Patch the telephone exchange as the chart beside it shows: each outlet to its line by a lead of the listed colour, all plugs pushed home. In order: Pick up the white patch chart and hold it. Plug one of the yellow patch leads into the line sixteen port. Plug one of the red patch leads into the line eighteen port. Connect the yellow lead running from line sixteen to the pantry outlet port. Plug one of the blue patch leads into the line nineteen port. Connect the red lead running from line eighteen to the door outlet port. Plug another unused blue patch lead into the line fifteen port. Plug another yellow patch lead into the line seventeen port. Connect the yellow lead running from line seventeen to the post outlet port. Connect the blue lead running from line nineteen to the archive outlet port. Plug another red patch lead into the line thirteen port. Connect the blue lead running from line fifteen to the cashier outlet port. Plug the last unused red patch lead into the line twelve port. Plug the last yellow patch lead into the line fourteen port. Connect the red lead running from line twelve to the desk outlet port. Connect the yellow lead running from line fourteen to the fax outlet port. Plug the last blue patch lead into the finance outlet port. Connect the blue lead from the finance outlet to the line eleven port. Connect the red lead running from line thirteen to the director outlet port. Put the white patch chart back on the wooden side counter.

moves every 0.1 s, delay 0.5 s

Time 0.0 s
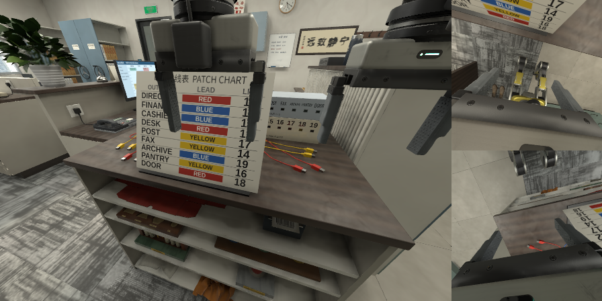C529 R554527302500600500404500529110e599486246 L495523303500600500596500471110e425482291 E517529

hold
R500499500 L500498500
R500495500e500495500 L500495500e500495500
R500489500e500488500 L500489500e500489500
R500484500e500483500 L500484500e500483500
R500480500e500481500 L500480500e500480500
R500476500e499479500 L500476500e501479500
R500475500e499479500 L500475500e501479499
R500478500e500480500 L500478500e500480500
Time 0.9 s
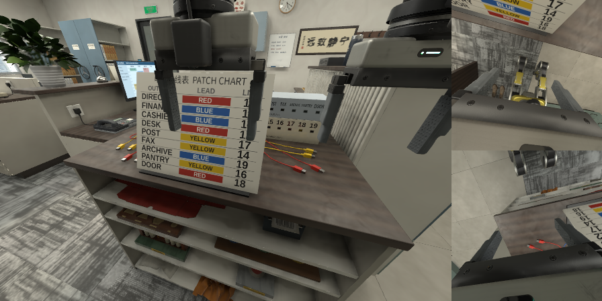C530 R554527302500600500404500529110e599486246 L495523303500600500596500471110e425482291 E517529

R500480500e500480500 L500481500e500480500
R500481500e500480500 L500481500e500480500
R500480500e500480500 L500480500e500480500
R500480500e500480500 L500480500e500480500
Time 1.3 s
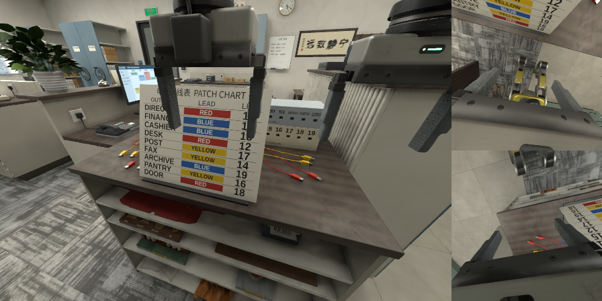C529 R554526302500600500404500529110e598487246 L495522303500600500596500471110e426483291 E517529

R500480500e500480500 L500480500e500480500
R500481500e500480500 L500481500e500480500
R500480500e500480500 L500481500e500480500
R500480500e500480500 L500480500e500480500
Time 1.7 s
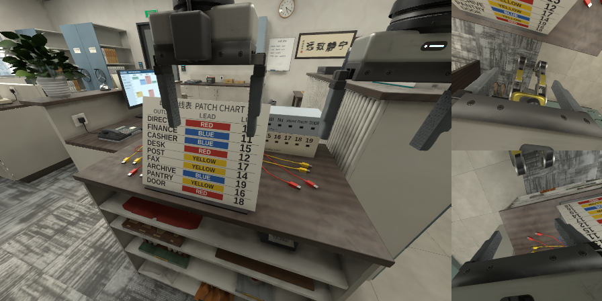C529 R554526302500600500404500529110e598487246 L495522303500600500596500471110e426483291 E517529

R500480500e500480500 L500479500e500480500
R500480500e500480500 L500480500e500480500
R500480500e500480500 L500481500e500480500
R500480500e500480500 L500481500e500480500
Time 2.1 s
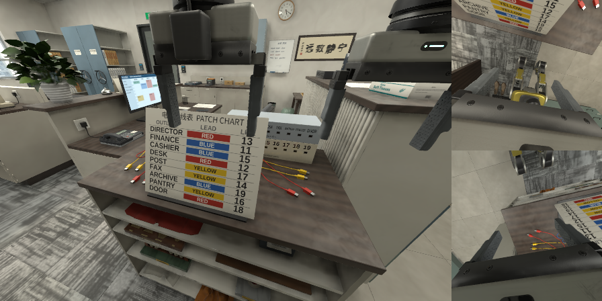C529 R554526302500600500404500529110e598487246 L495522303500600500596500471110e426483291 E517529

R500481500e500480500 L500480500e500480500
R500481500e500480500 L500481500e500480500
R500481500e500480500 L500481500e500480500
R500482500e501481500 L500482500e500481501
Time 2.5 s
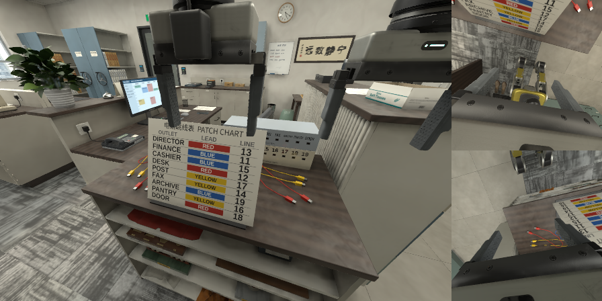C529 R554526302500600500404500529110e598487246 L495522303500600500596500471110e426483291 E517529

R500486500e502482500 L500486500e499482501
R500492500e502488500 L500492500e499488501
L500497500
hold
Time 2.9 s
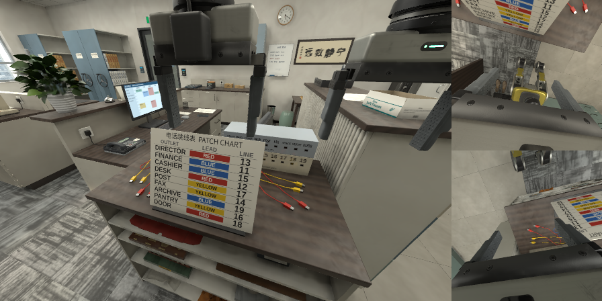C529 R554526302500600500404500529110e598487246 L495522303500600500596500471110e426483291 E517529

hold
hold
hold
B500500505
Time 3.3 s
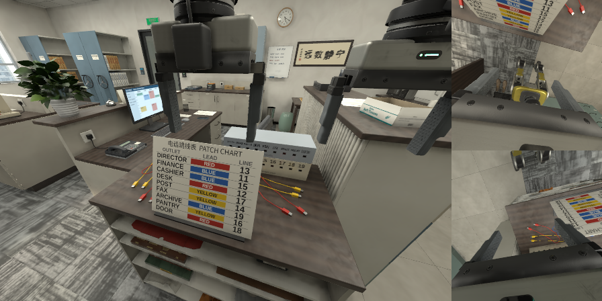C529 R554528302500600500404500529110e599486246 L495524303500600500596500471110e425482291 E517529

B500500513
B500500521
B500500528
B500500536
B500500544
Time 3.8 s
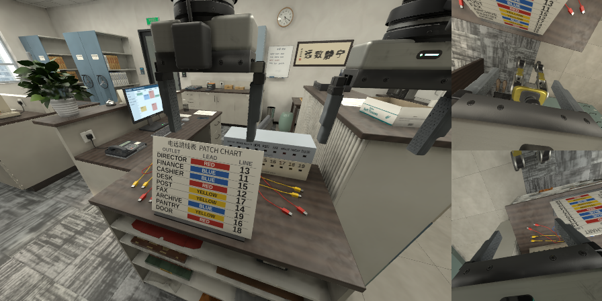C529 R554528302500600500404500529110e599486246 L495523303500600500596500471110e425482291 E517529

R499500501 L499500500 B500500551
B500500557
B500500562
B500500567
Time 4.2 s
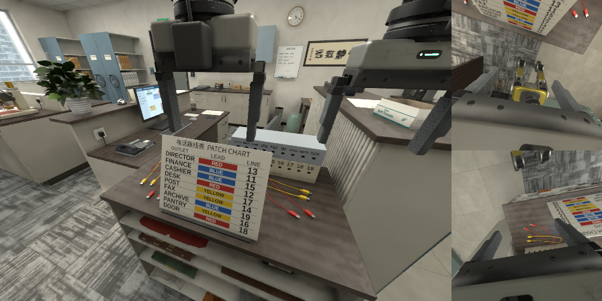C529 R554528302500600500404500529110e599486246 L495523303500600500596500471110e425482291 E517529

B500500571
L499499500 B500500575
B500500578
B500500580
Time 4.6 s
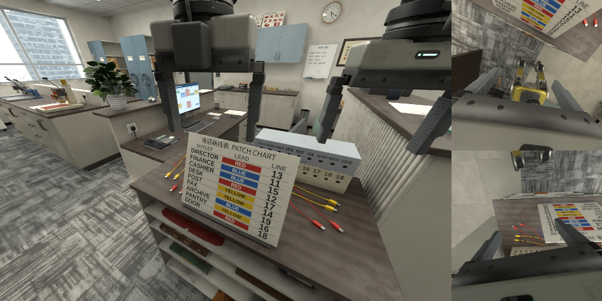C529 R554528302500600500404500529110e598486246 L495523303500600500596500471110e425482291 E517529

B500500581
B500500581
B500500580
B500500578
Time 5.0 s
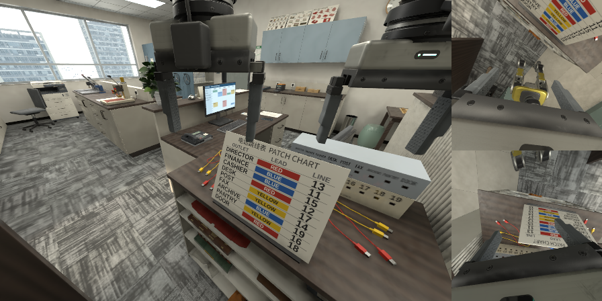C529 R554528302500600500404500529110e598486246 L495523303500600500596500471110e425482291 E517529

B500500576
B500500573
B500500569
B500500565
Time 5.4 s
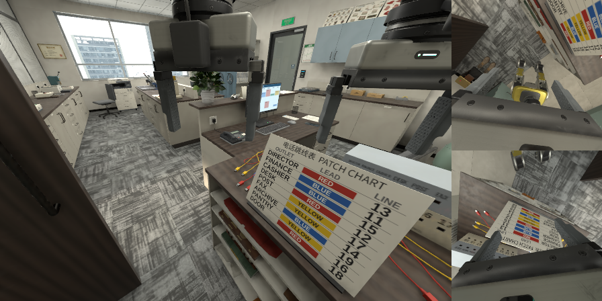C529 R554528302500600500404500529110e598486246 L495523303500600500596500471110e425482291 E517529

B500500559
B500500553
B500500547
L501500500 B500500540
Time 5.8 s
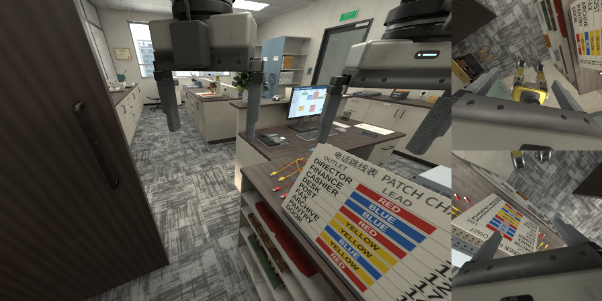C529 R554528302500600500404500529110e598486246 L495523303500600500596500471110e425482291 E517529

B500500532
B500500524
R501500499 B500500516
L501500500 B500500508
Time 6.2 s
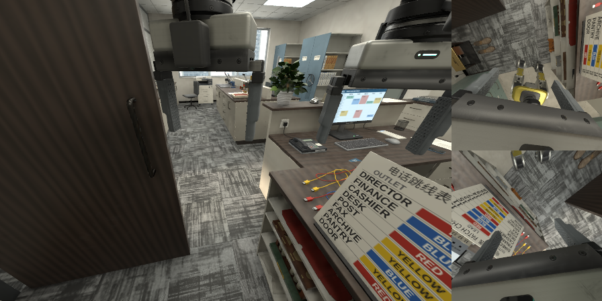C529 R554528302500600500404500529110e598486246 L495523303500600500596500471110e425482291 E517529

B504500502
B514500500
B528500500
B540500500
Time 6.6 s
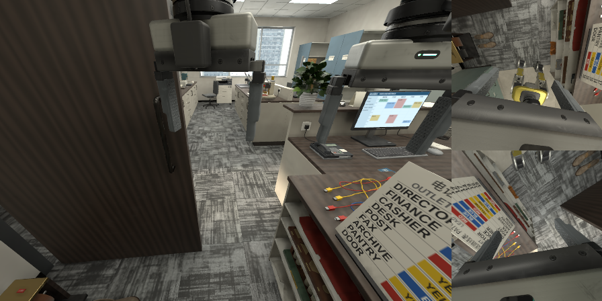C529 R554528302500600500404500529110e599486246 L495523303500600500596500471110e425482291 E517529

B550500500
B557500500
B560500500
B559500500
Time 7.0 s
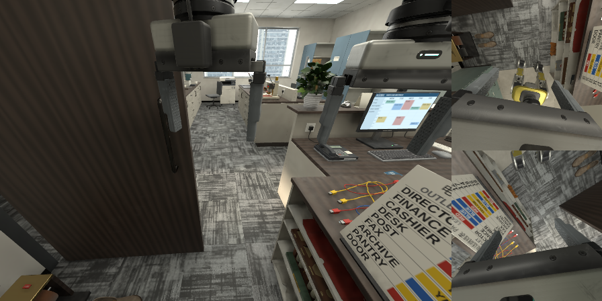C529 R554527302500600501404500529110e599486247 L495523303500600500596500471110e426482292 E517529

B556500499
R500499499 B549500499
B539500500
B526500500
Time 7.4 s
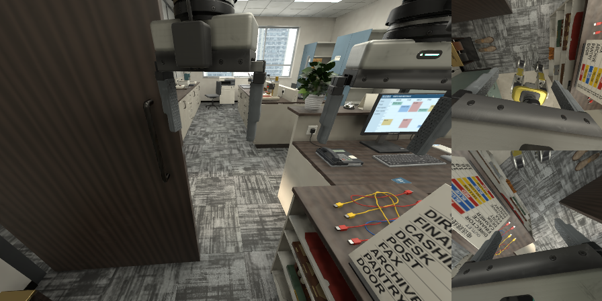C529 R554527302500600500404500529110e599486246 L495523303500600500596500471110e425482292 E517529

B513500500
B503500498
B499500492
B499500484
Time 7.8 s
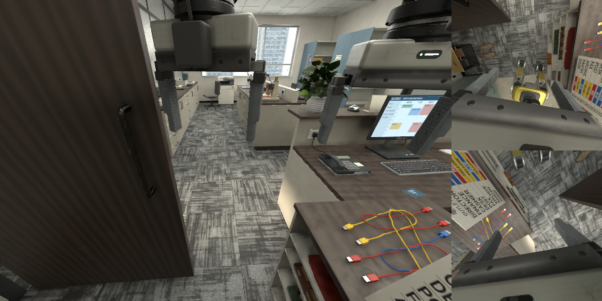C530 R554528302500600500404500529110e599486246 L495523303500600499596500471110e425482291 E517529

B500500475
B501500467
R501500499 B501500460
B500500453
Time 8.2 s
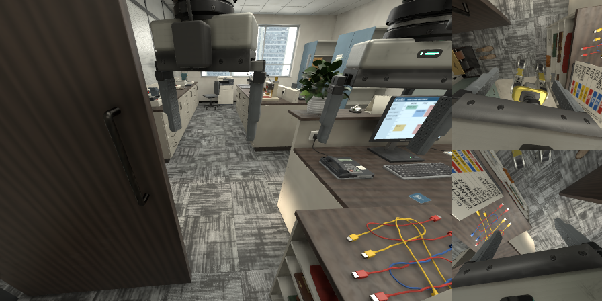C530 R554527302500600500404500529110e599486246 L495523303500600499596500471110e425482291 E517529

L501500500 B500500446
B500500441
B500500436
B500500431
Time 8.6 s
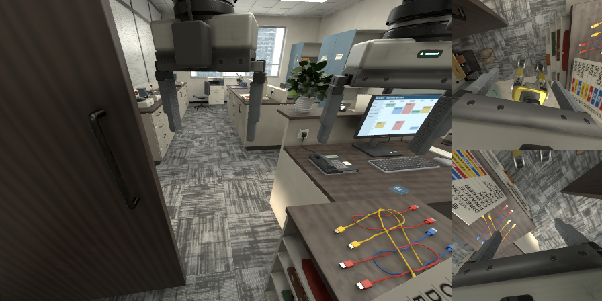C530 R554527302500600500404500529110e599486246 L495523303500600500596500471110e425482291 E517529

B500500426
B500500423
B500500421
B500500420
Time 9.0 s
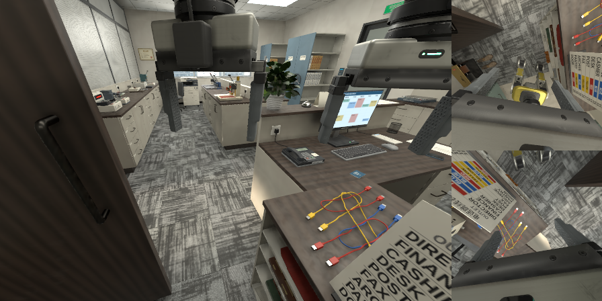C529 R555527301500600500404500529110e599486246 L495523303500600500596500471110e426482291 E517529

B500500419
B500500420
B500500421
B500500422
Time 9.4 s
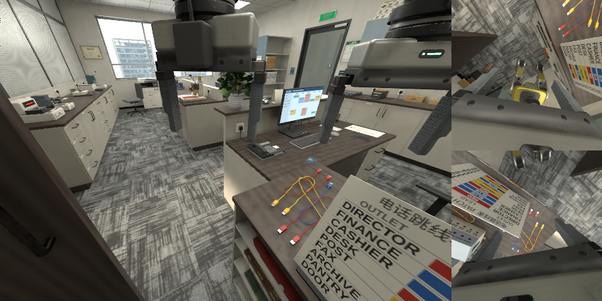C529 R555527301500600500404500529110e599486246 L495523303500600500596500471110e426482291 E517529

B500500425
B500500428
B500500433
B500500438
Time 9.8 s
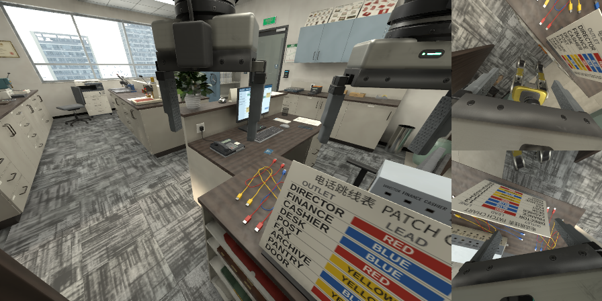C529 R555527301500600500404500529110e599486246 L495523303500600500596500471110e426482291 E517529

R500500500 B500500443
B500500449
B500500456
B500500464
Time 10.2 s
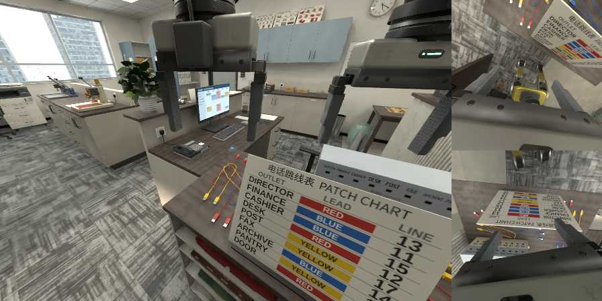C529 R555527301500600500404500529110e599486246 L495523303500600500596500471110e426482291 E517529

R499500500 B500500471
B500500479
L499500500 B500500487
R499500501
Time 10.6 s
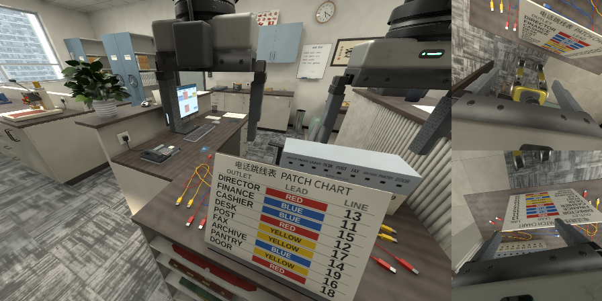C529 R555527301500600500404500529110e599486246 L495523303500600500596500471110e426482291 E517529

hold
hold
hold
hold
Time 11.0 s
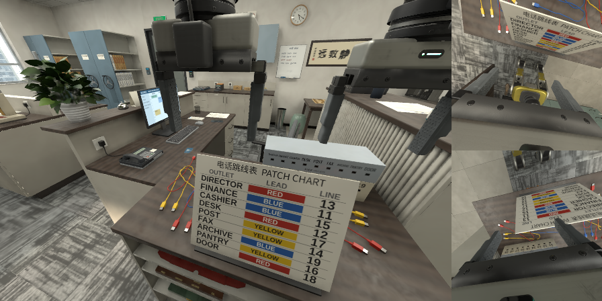C529 R554527301500600500404500529110e599486246 L495523303500600500596500471110e426482291 E517529

E491502
E468506
E436511
E409516
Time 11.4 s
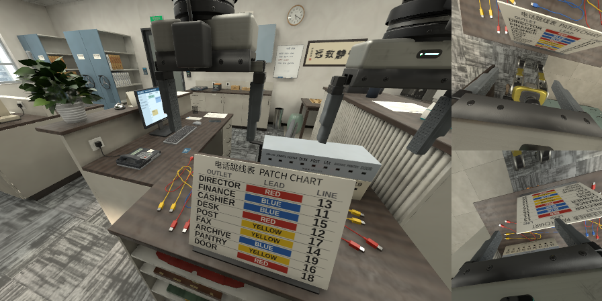C529 R554527302500600500404500529110e599486246 L495523303500600500596500471110e425482291 E517529

E399518
E410516
E439511
hold
hold
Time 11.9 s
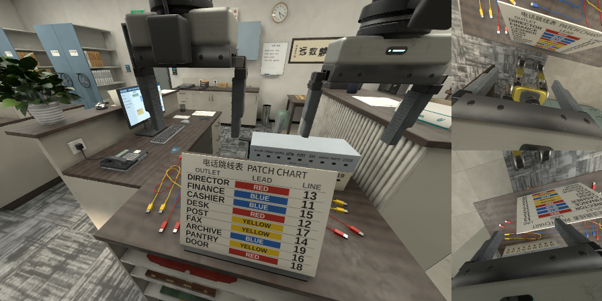C531 R545527307500600500402500518110e596486258 L486523302500600500598500482110e419482282 E510531

hold
hold
hold
hold
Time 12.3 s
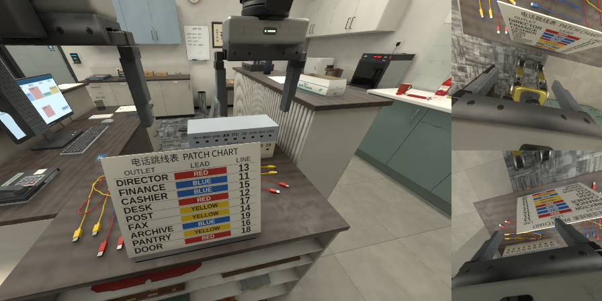C535 R511525319500600500402500478110e577484292 L459521292500600500598500521110e404480247 E487535

R496503499499504499460
R492507498498509497460
R487511497495517496460
R484513495493524495474
R483514492491528494500e476497503
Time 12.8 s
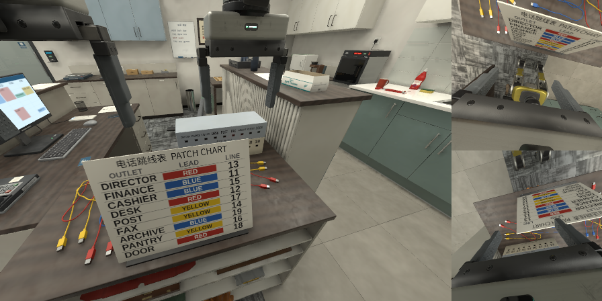C535 R507525319500600500403500474110e574484296 L456521290500600500597500526110e403480243 E485535

R482513491490530495500e477498502
R481511490490531496500e481501504
R481509490489530497500e485503505
R480508491489530499500e489503504
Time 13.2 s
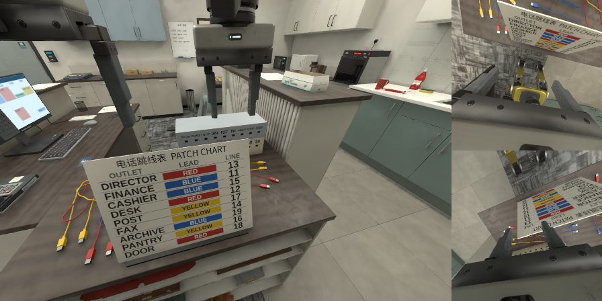C535 R503529318504600494400504494046e570484297 L456521290500600500597500526110e403480243 E485535

R479507493489530500500e493504504
R479506495488530501500e496505505
R477505497488530502500e499505504
R475505500489530503500
